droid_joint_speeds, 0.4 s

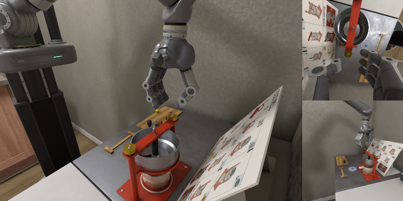R joints -47 56 -40 77 16 76 144, 648 255 229, -7 -2 -100, -96 -28 7, 40, tips 0 -33 176, 30 30 178, 0 30 178, -30 30 178. Torso joints 898. Base. Camera 943 -73 426, -69 60 -41, 67 74 -5

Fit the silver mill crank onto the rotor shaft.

[-0.17, -0.27, 0.22, 0.47, -0.11, -0.45, -0.73, 0.74, 0.000, 0.000, 0.000, 0.000, 0.000, 0.000, 0.000, 0.000, 0.000, 0.000, 0.000, 0.000, 0.000, 0.000, 0.000, 0.000]
